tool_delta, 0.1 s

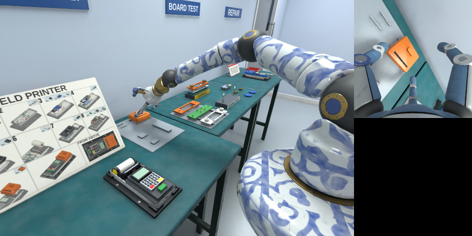R -169 381 877, -59 68 45, 25 -37 89, 113, tips 0 -65 147, 56 32 147, -56 32 147. Base. Camera 469, 1 45 89, 100 -2 0

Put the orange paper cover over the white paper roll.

R499499515500500501501t500500500i501500500m500500500 B500500500
